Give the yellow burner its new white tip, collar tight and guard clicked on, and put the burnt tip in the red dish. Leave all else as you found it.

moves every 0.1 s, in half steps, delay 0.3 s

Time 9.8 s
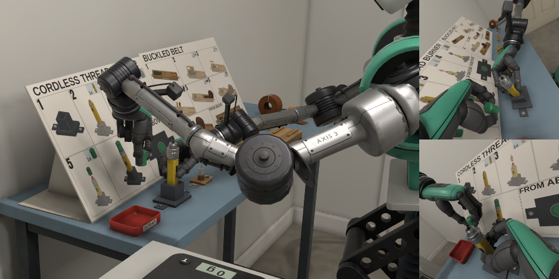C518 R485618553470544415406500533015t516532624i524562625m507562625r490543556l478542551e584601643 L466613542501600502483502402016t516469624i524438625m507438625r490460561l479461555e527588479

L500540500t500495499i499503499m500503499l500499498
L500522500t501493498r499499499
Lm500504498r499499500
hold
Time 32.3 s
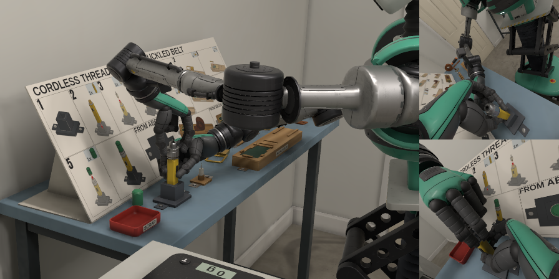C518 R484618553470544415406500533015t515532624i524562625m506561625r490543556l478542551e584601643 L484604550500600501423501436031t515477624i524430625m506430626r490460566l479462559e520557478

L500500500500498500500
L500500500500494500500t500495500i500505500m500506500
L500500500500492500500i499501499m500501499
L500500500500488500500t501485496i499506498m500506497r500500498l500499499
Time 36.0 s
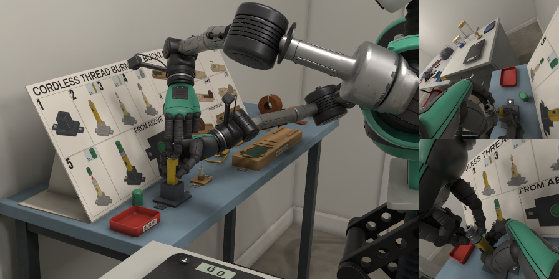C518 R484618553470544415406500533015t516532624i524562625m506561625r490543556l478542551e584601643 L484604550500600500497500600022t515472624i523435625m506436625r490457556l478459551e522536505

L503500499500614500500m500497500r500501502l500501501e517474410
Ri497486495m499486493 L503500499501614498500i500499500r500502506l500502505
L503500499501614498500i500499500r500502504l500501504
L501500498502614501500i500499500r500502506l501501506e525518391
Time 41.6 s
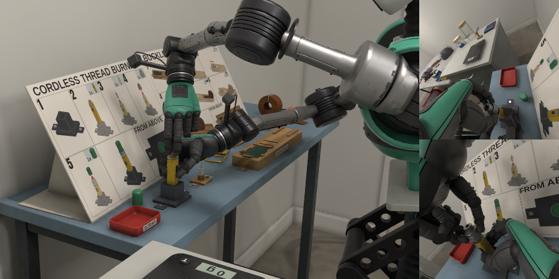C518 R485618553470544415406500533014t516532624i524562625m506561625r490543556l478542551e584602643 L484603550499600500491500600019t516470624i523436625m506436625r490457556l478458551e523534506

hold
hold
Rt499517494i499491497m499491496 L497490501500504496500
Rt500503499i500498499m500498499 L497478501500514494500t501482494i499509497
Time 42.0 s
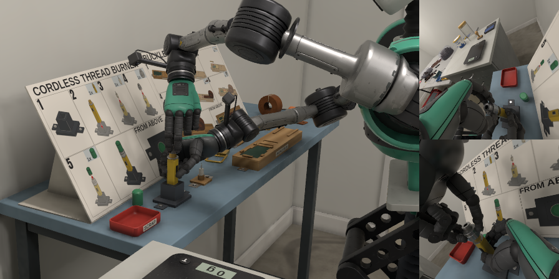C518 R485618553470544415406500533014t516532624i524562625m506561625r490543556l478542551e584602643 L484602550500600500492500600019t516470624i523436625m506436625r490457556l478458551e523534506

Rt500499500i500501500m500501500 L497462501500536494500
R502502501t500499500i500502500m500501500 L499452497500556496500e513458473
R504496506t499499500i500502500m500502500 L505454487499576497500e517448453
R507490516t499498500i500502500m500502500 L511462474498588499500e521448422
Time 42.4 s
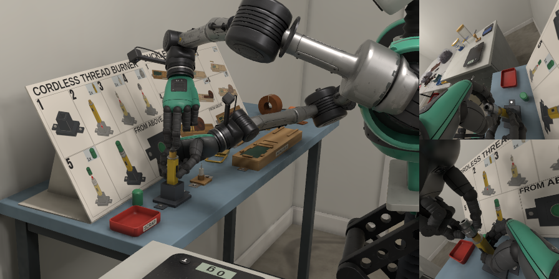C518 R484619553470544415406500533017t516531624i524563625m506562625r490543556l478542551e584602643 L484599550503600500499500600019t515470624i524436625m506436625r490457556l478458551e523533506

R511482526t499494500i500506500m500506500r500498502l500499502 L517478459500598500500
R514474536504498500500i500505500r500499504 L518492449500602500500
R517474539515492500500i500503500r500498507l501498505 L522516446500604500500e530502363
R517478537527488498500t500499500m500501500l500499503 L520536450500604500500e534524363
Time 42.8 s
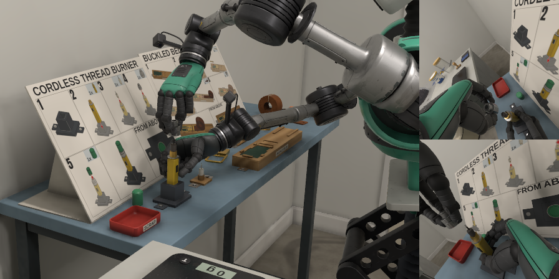C518 R485618555470544415406500533021t516529624i524565625m506565625r490543556l478542551e585601644 L485590547504600497552500585019t515470624i524436624m506436625r490457556l478458551e527524496

R518484535540482497500r500500504l501498504 L521560454501604498500e535558361
R517488533551478497500r500500502l501498503 L519578458501604498500e537600362
R518490531555476497500r500500502l501499503 L517588459500598500500e545618374
R519492527555476497500 L513590462502586501500e551610400
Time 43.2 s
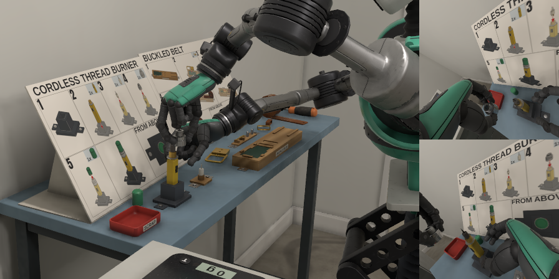C518 R489613563475555420404497528031t515524624i524570625m506569625r490541562l478540555e586592652 L489595536501600496596500527019t515470624i524436624m506436625r490457556l478458551e532524468

R519492527555474497500r500499501 L509592473502560501500e537576440
R519498527556474495500r500499501l500501501 L504594484502534501500e519560473
R518504529555476497500 L502584494500514500500
R517510526555476497500r500500501l500500501 L500570496
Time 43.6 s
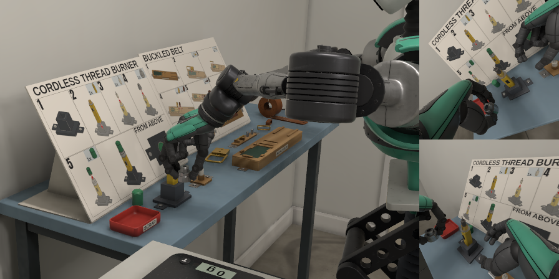C518 R493613570488582444401492509030t515524624i524569625m506569625r490541565l479539559e582575657 L491613528498600496593500462019t515470624i524436624m506436625r490457556l478458551e541544443

R519520523552478495500 L501546498
R516522519546480497500 L500524500
R513530516533486498500 L500510500
R507532509520492499500
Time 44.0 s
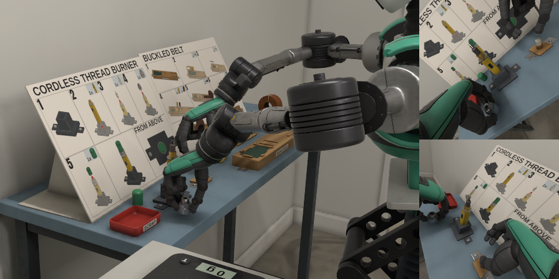C518 R498615577497598479401495489030t515524624i524569625m506569625r490540566l479539560e578564656 L492629527498600495588500453019t515470624i524436624m506436625r490457556l478458551e542553441

R505534504509496499500
R502534501
R500526500
R500516500
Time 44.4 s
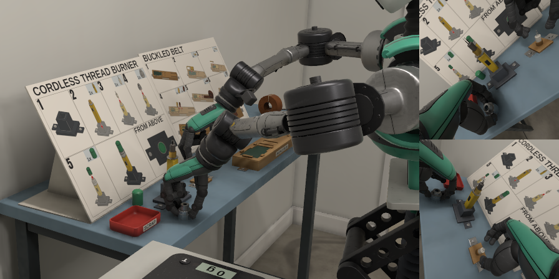C518 R500621580500600499402500480030t515524624i524569625m506569625r490540566l479539560e575562653 L492631527498600496588500453019t515470624i524436624m506436625r490457556l478458551e541554441

R500508500500500500500
hold
hold
hold
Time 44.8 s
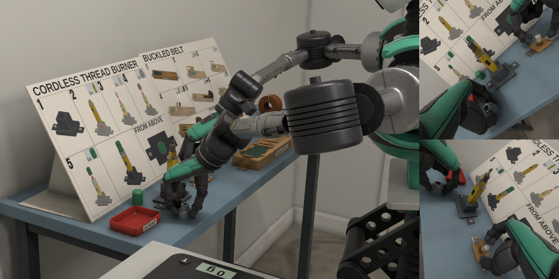C518 R500626580500600500402500479030t515524624i524569625m506569625r490540566l479539560e575564653 L492631527498600496588500453019t515470624i524436624m506436625r490457556l478458551e542554441

R501498498t500504500i500496500m500495500 L500500500500504500500t501490497i499505499m500505498
R503498497 Lt500499500i500501500m500501500
Rt500504500i500496500m500494500 Lt500501500i500499500m500499500
Rt500504500i500495500m500494500 L501498498t500501500i500498500m500498500
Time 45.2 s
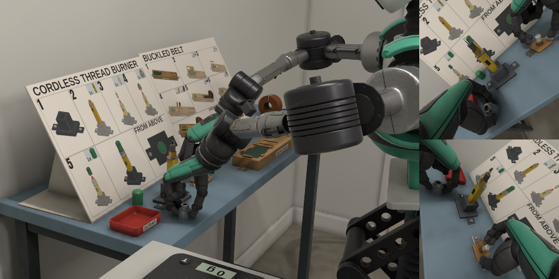C518 R500626580500600500402500479030t515524624i524569625m506569625r490540566l479539560e575564653 L492631527498600496588500453019t515470624i524436624m506436625r490457556l478458551e542554441

Rm500494500 L501496498500498500500t500501500i500498500m500498500
R500500500t500503500i500495500m500494500 L500488500t500502500i500497500m500497500
Rt500503500i500495500m500494500 L500472500t500505500i500495500m500495500r500502504l500501503
R500500500t500504500i500495500m500494500 L499452502500502500500r500501503
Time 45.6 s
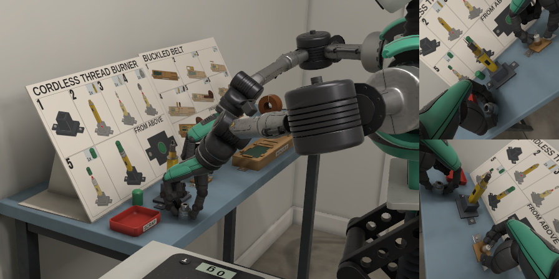C518 R500626580500600500402500479018t515530624i524564625m506562626r490540566l479539560e575564653 L492631527498600496588500452023t515472624i524434625m506434625r490457556l478458551e542554441

Rt500504500i500495500m500494499 L496430509500510500500r500502507l501502506
Rt500504500i500495500m500500499 L495414517501522498500r500500504
Rt499500500i500495500e498500499 L491400529501538498500r500500504l500500503e504468502
Rt500502500i499499500m500497499 L487392538503550497500r500500502l500500502e495464511
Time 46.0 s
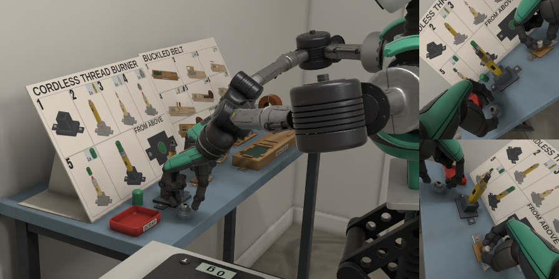C518 R500626580500600500402500480008t515533624i524558625m506555626r490540566l479539560e575564653 L492624527498600496587500452032t515477624i524429625m506429625r490458559l478459554e543553440

Rt501506498i499497498m499493498r500500498l500500499 L481398546503556497500r500500502l500500502e481464527
Rt501510497i498496498m499492498r500500497l501500497 L479412556503556497500
Ri499495498 L479444563503550499500r500501501
Rt501510497m500493497r500500497l501501497 L478476565503542499500r500501501
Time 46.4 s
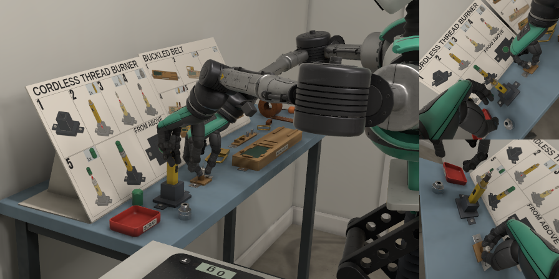C518 R500626580500600500402500479006t515534625i524555626m507555626r490540566l479539560e575565653 L490603534498600498570500429033t515477624i524429625m506429625r490459564l478460558e544547440

R502498501t500508497m500494497r500500497l501500497 L482506551501530498500
R500494500t500510497 L489524532501518498500
R501488498t500511496i498494497m500493496r500500497l500500498 L497534514503508499500r500500501
R503484499t501512496m499492496l500500498 L498536504502502501500
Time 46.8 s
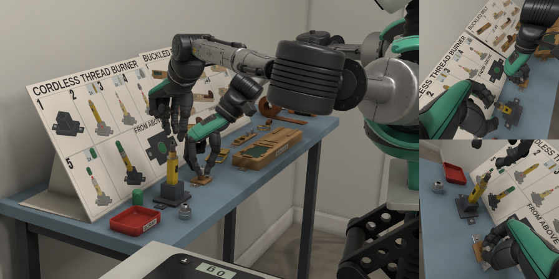C518 R500626580500600500402500479004t515536624i524555625m506554626r490540562l479539556e575564653 L485593546499600500543500410033t515477624i524429625m506429625r490460565l478460559e536542449

R503480499t500508498i499496499m500494497r500501497l500500498 L501530498
R500478500i499496499l500501498 L503522499e498500499
R499474502 L500510500
R500474500r499501498
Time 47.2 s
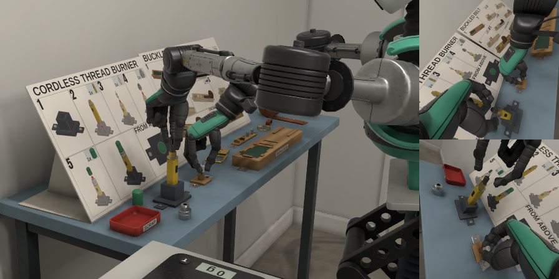C518 R500624580500600500402500479003t515536624i524555625m506553625r490540559l479539554e575564653 L484600549500600500537500407033t515477624i524429625m506429625r490460566l478460559e532544454

R500482500
Rl500501499
hold
Rt499509497r500502499
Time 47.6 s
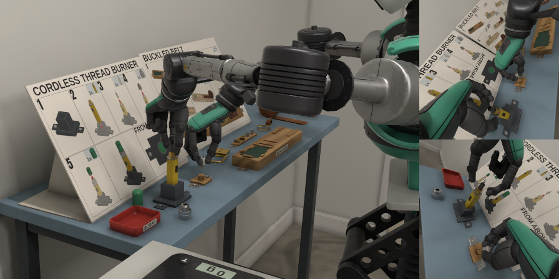C518 R500619580500600500402500479004t515535624i524555625m507554626r490541557l479540552e575562653 L484602549500600500538500407033t515477624i524429625m506429625r490460566l478460559e532545454

Lt500498500i500501500m500502500
Lt500496500i500503500m500505500
L501498498
Lt500497500i500503500m500505500
L501500498t500497500i500503500m500505500
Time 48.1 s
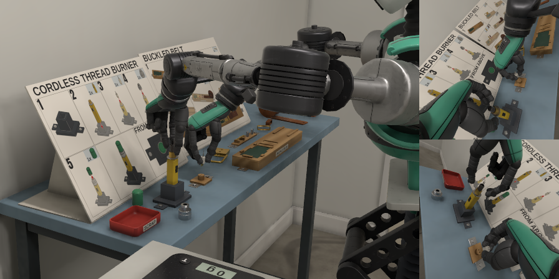C518 R500619580500600500402500479004t515536624i524555625m507554626r490543556l478541551e575561653 L484602549500600500538500407033t515477624i524429625m506429625r490460566l478460559e532545454

Lt500497500m500505500
Lt500497500i500503500m500505500
L500500500t500497500i500503500m500505500
Ri499497499m499494497l500501500 Lt500497500i500503500m500505500
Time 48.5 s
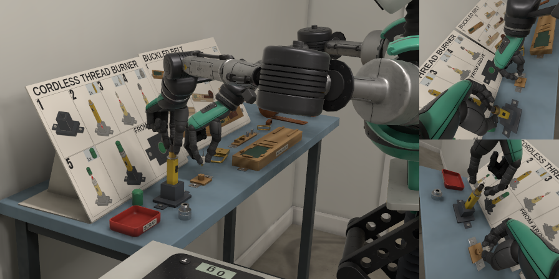C518 R500619580500600500402500479004t515536624i524555625m507554626r490543556l478541551e575561653 L484602549500600500538500407024t515473624i524433625m506435625r490460566l478460559e532545454

Lt500497500i500503500m500505500
Lt500497500i500503500m500505500
Lt500497500i500503500m500505500
Lt500496500i500503500m500505500
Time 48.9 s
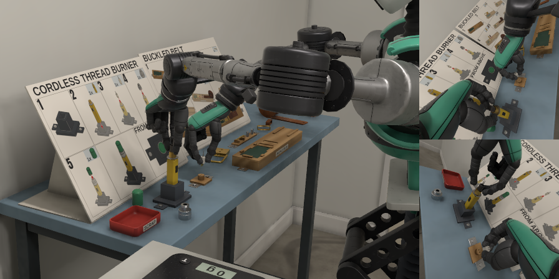C518 R500619580500600500402500479004t515536624i524555625m507554626r490543556l478541551e575561653 L484603549500600500538500407015t515469624i524436625m506442625r490460566l478460559e532545453

Lt500496500i500503500
L500496500t500501500i500503501m500499500
L501490498i500504501m500499500
L498480495i500505500
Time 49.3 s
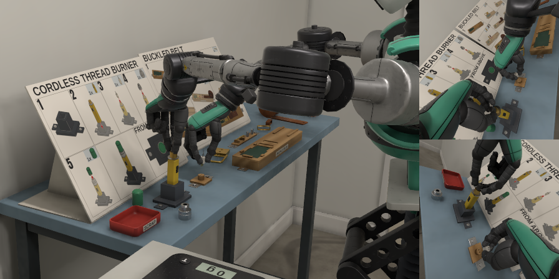C518 R500619580500600500402500479004t515536624i524555625m506554626r490543556l478542551e575561653 L484602549500600500538500407008t515466624i524440625m506447626r490460566l478460559e532545454

L494474487i499507500
Rt498508497m499493496 L483476463503500503500t500496499i499503499m500502499
R501496498 L469486433503500508500t501490498i499504498m500504498r500500498l501500498
R497488492 L457508405506500511500t501491498i499503497r500500497
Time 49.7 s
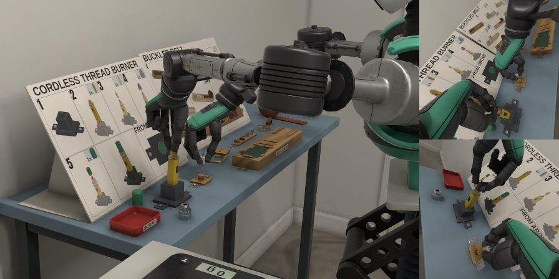C518 R500619580500600500402500479004t515536624i524555625m506554626r490543556l478542551e575561653 L484601549500600500537500407007t515467624i524444626m506447626r490460566l478460559e533544453

R492474484 L448530388507500514500t501491498i499504497m500504499l501500497e547532442
R485452472 L450554389507500514500t501492498i498507497r500500497e546532450
R479434461 L458564405506500511500t501491498m499504499r500500497l500500498
R475422455 L471558434503500508500t502490497i498508497r500500497l500500498
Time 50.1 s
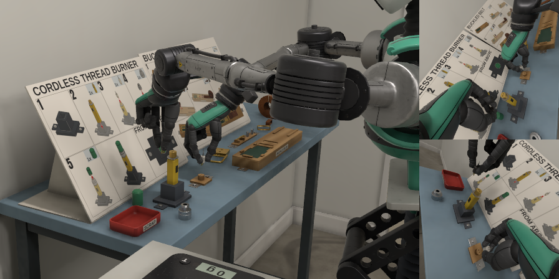C518 R500617579500600500402500479003t514536624i523555625m506553625r490543556l478542551e574560652 L476599533494600503537505407003t515465624i524444626m507449624r490460564l479460558e541549443

R473424450 L482542460r500500497l500500498
R471438445 L492522482t502490497i498509497r500500497l500499498
R470456440 Lm500500499l500499498
R469476438 Lr500499498l500499498
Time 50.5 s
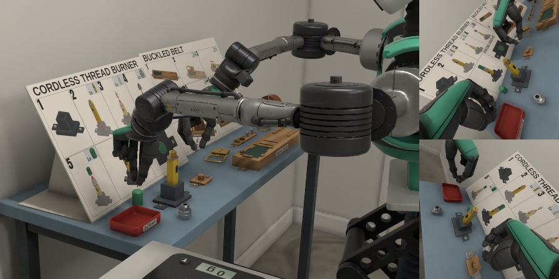C518 R496606572500600500402500479003t514536624i523555625m506553625r490543556l478542551e569556647 L469610517487599507537511408001t514464624i524444626m506452624r490460561l479460555e545554438

R468492440 Lr500499498l500499498
R473504450
R480510464t498510497
R487510478t498509498 Lm500501500r499499499
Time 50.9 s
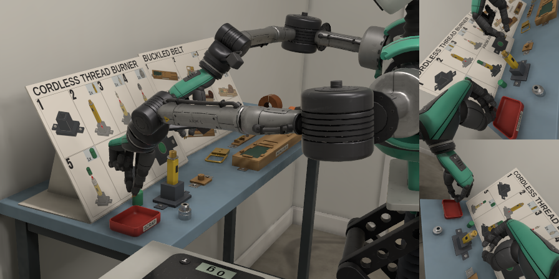C518 R490596560500600500402500479003t514536624i523555625m506553625r490543556l478542551e561551636 L468613515487599507537511408000t514463624i524444626m506452624r490460558l479459553e546555438

R494508489t498508498i500498499
L502498501502500501500
R500500500 Lt503492497r500498499
hold
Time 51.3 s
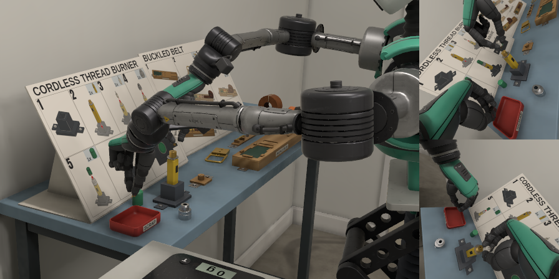C518 R485598552501600500402501479003t514536624i523555625m506553625r490543556l478542551e557552627 L468613515487599507537511408000t514463624i524444626m506452624r490459557l478459551e546555437

L500500500
R500500500501498498500
R496502498504486491500
R493504497505476483500
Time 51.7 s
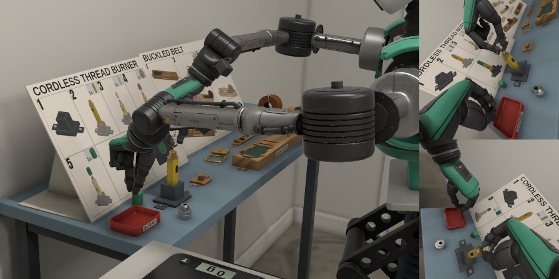C518 R485598551500600500402500479003t514536624i524555625m506553625r490543556l478542551e557552627 L468613515486599508537512408000t514463624i524444626m506452624r490457556l478459551e546555437

R494506498503482486500
R498506499
R502506501
R502506501
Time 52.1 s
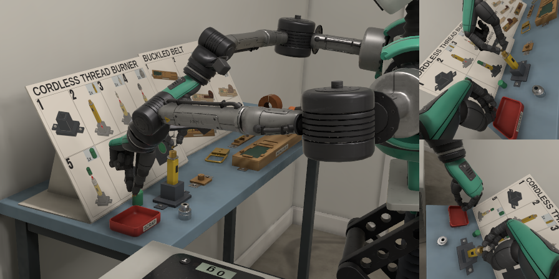C518 R484599551506600502405507471003t514536624i524555625m506553625r490543556l478542551e556552625 L468613515486599508537512408000t514463623i524444626m506452624r490457556l478459551e546555437

R502506501 Lt504491498i497510496m500500501
R500506500
hold
hold
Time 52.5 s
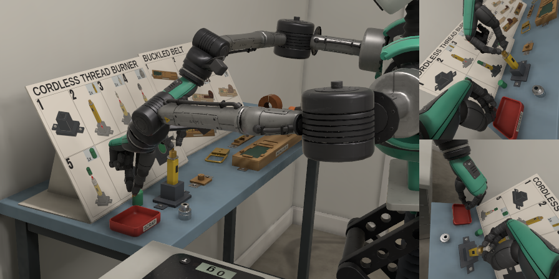C518 R484600551509600503406509468003t514536624i524555625m506553625r490543556l478542551e556553624 L468613515486599508537512408000t514463623i524444626m506452624r490457556l478459551e546555437

hold
hold
R500500500
R500502500 L499506502
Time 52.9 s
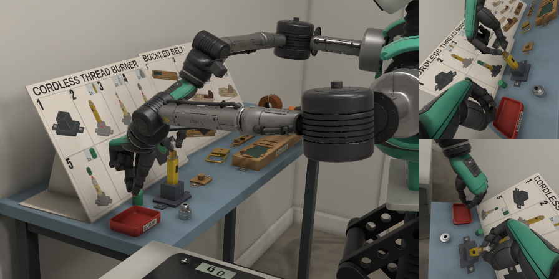C518 R484601551509600503406509468003t514536624i524555625m506553625r490543556l478542551e556554624 L468613515486599508537512408001t515464624i523444626m506452625r490457556l478459551e546555437

R500504500 L496520505
R502506501499498502500 L493536506
R502508501 L493548508
R500506500 L493550506
R500504500t499509497 L496544505
Rt499511496m500493496 L500534500
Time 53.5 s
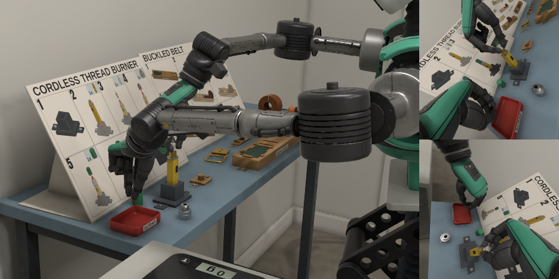C518 R484602551508600503406509468003t514536624i524555625m506553625r490543556l478542551e556554624 L467617515486599508536512408001t515464624i523444626m506452625r490457556l478459551e545556438

Rt499512496i499497499m500492496 L501524498
Rt500513496 L500514500
hold
Ri499496499
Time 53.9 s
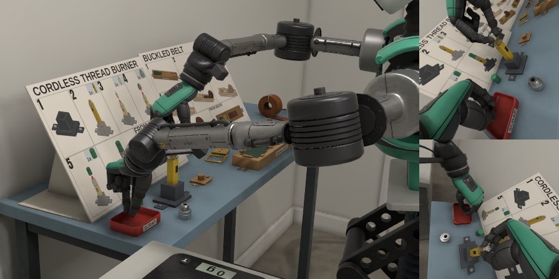C518 R484602551508600503406508468003t514536624i524555625m506553624r490543556l478542551e556554625 L466626516486599507536512408001t515464624i523444626m506452625r490457556l478459551e542558440

L500500500
hold
R502504501500502500500t499506498i500498499m500496498 Lt501495499i499505498
R502504501500504500500t500501500i500501500m500499500 L500500500500502500500t499500500i500501500
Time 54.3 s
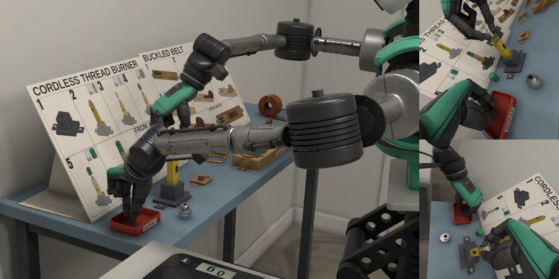C518 R484602551507600503406508468003t514536624i524555625m506553624r490543556l478542551e556554625 L466628516486599507537512408001t515464624i523444626m506452625r490457556l478459551e542559440

Rt500499500m500501500 L500500500500504500500t500501500i500499500m500499500
R500504500501500498500t500499500i500502500m500502500 L500500500500502500500t500502500i500498500m500498500
R500500500501498498500t500498500i500503500m500503500 L500498500500498500500t501502500i499498500m500497500
R502496501t500498500i500503500m500504501 L500494500t501503500i499497500m500496501
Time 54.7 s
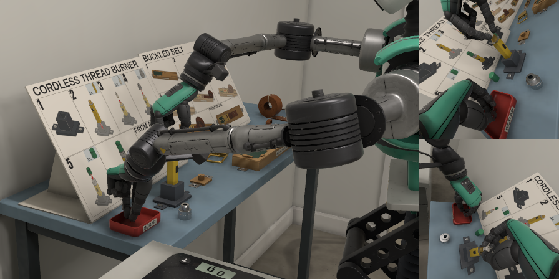C518 R484602551507600502405508469004t515535624i524555625m506553624r490543556l478542551e556554625 L466628516486599508536512408001t514464624i524443626m506452625r490457556l478459551e542559440

R502484501t500492499i500509500m500514501r500498504l501498502 L500484500t501508500i500492499m500484501r500502504l500501502
R501468503t500487500i500514500m500520501r500499503l500499503 L500470500t500513500i500485499m500480500l501502505e503484497
R504460510491504501500i500513500m500515500r500498507l501498506 L504458502500498500500t500517500i500481497m500474499r500502507l500501504
R510464528480510501500t500494500r500500504l500499504 L507450503498494499500t500514500i500486499m500481500r500500504l500501502
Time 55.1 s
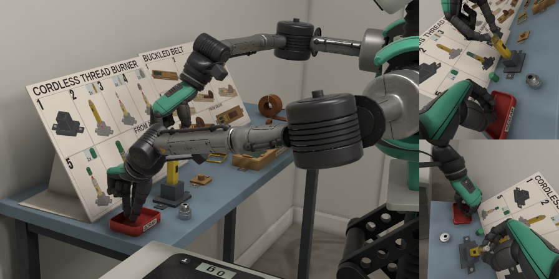C518 R484602551508600503406509468009t515533624i524558625m506555624r490543556l478542551e556554624 L466627516486599508536512408007t515467624i523440627m506450624r490457556l478459551e542559440

R515476547467518502500m500501500r500500504 L520458508498484495500t500507500i500494500m501490501r500500504l500500502
R522492563454526503500r500500502l500500502 L538470518499470493500i500500501r500500502
R524512564445530503500r500500502 L555486524497458490500r500500502
R520526551440532504500 L566496529498450488500t500499500m500501500r500500502l500500502
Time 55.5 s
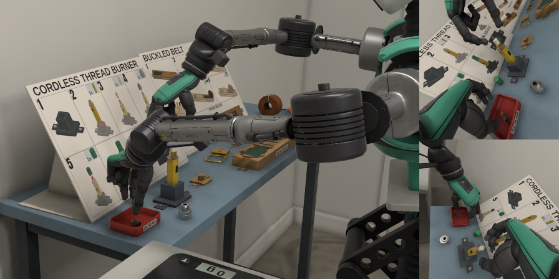C518 R485595553507600496405506471037t514521624i524572625m506573625r490541562l478540556e558553629 L467620516486599507538512408045t515483624i523421624m506424624r490459562l478460555e544556439

R512536533441532502500r500499501l501500501 L570502529499446487500
R507548516439534501500r500499501 L570506529499444487500r500501501
R503556503438534503500 L561510525498448488500l501500501
R502560501438534503500r500499501l500499501 L548516520499460491500
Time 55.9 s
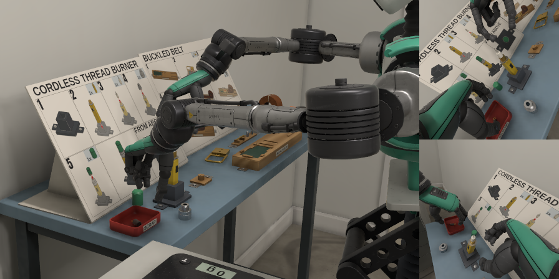C518 R489596564500592460401496491037t515521624i524573625m506573625r490542564l478540558e570562649 L477616521491600502562507422049t515485624i523421625m507421625r490459565l478460557e548554436

R502556496442532505500 L531520515500474494500
R500550489451528504500r500500501 L515522506500486496500
R496542479464522503500 L506516502
R489532468480512503500 L501508498
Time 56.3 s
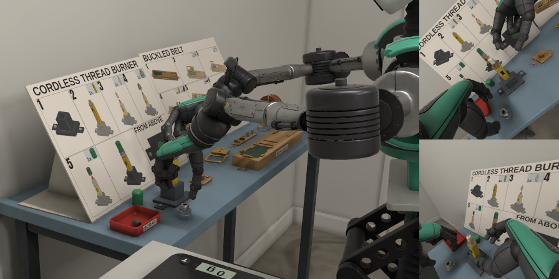C518 R489606565484567427402495517037t515521624i524573625m506573625r490540565l479539559e582579655 L490618526498600500585501448048t515485624i523421625m506422625r490460566l479460559e547554437

R486524460491506501500
R485520457
R487516462
R492510473
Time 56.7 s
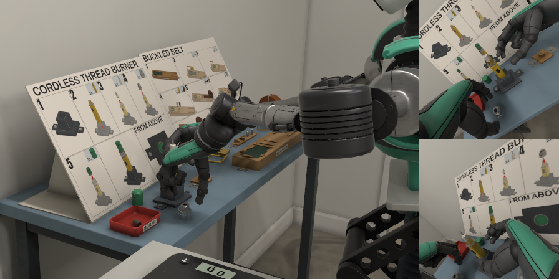C518 R488614561471545415405499532037t515521624i524573625m506573625r490540566l478539560e588597650 L492621527500600500588500453048t515485624i523421625m506422625r490460566l479460559e545554438

R495504485
hold
hold
R500500500
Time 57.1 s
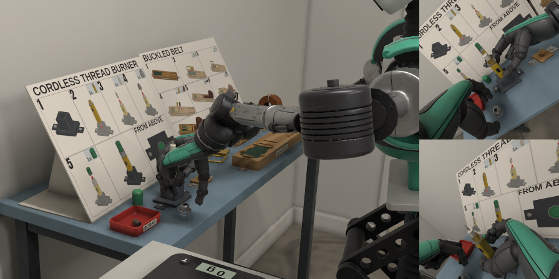C518 R485618554471544415406500533037t515521624i524573625m506573625r490540566l478539560e585602643 L492622526500600500588500453048t515485624i523421625m506422625r490460566l479460559e545554438

hold
Rt500504500i500495500m500496500 L502506501t500495500i500505500m500505500
Rt500510500i500489500m500490500 L501518503t500489500i500510500m500510500
Rt500511500i500488500m500489500 L501528503t500488500i500512500m500512500e490500509
Rt500510500i500495500m500490500 L502534501t500489500i500511500m500510500e494502504
Rt500503500m500495500 L500532500t501493498i500504499m500504499e494504504
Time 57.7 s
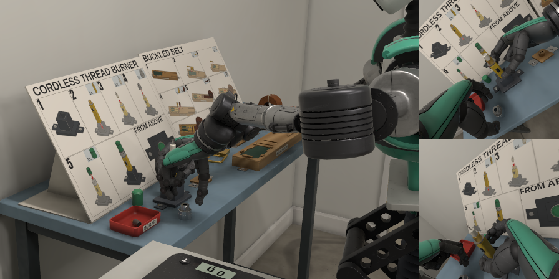C518 R485618553470544415406500533036t515521624i524572625m506572625r490540566l478539560e584602642 L492622526500600500588500453046t515484624i523422625m506423625r490460566l479460559e545555438

Rt501503499i499495499m500498499 L500524500t500501500i500501500m500501500
Rt502518493i498488496m500492495r500500497l500501498 L500516500t500496499i500502500m500502500
Rt504531486i497481493m499485492l501500497 L500508500t501483495i499509498m500509497r500500498l500500499
Rt504535483i496480492m499483491r500500497l501501497 Lt503469488i498516495m499515494r500500497l500500497
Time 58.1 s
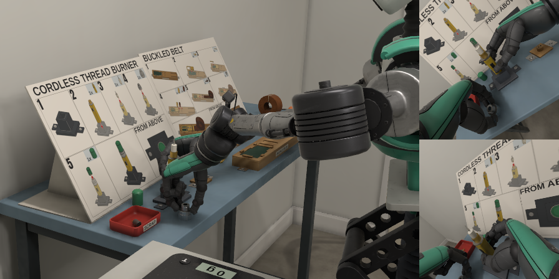C518 R485618553470544415406500533018t514530625i524564626m506562626r490540566l478539560e584602642 L492628527500600500588500453021t515471624i523435625m506435625r490460566l479460559e544555439

Ri496479492m499482492r500500497l501501497 Lt504466486i498517494m499516493
Rr500500497 Lt504470488i498515495m499514494r500500497
Rt505533484r500500497l500500498 Lt503473489r500500497l501499498
Rt504532485r500500497l500500498 Lt503477491i498512496m500511495l501499498
